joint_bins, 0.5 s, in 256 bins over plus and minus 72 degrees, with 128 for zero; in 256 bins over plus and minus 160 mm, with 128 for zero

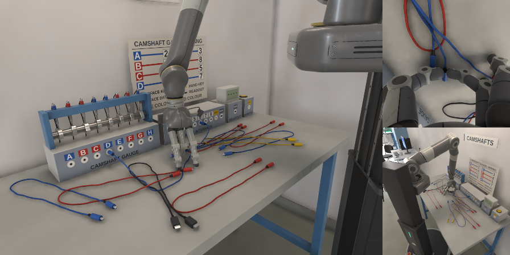R joints 35 65 23 109 -72 26 -92, 505 -113 865, -2 2 -100, -56 83 3, 4, tips 0 -17 158, 30 95 176, 0 11 160, -30 94 176. Torso joints 986. Base. Camera 230 698 1255, 25 -91 -33, -97 -25 -4

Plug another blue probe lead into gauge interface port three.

130 123 131 131 130 130 125 36 128 120 129 128 138 124 128 139 129 128 144 120 128 128 128 128
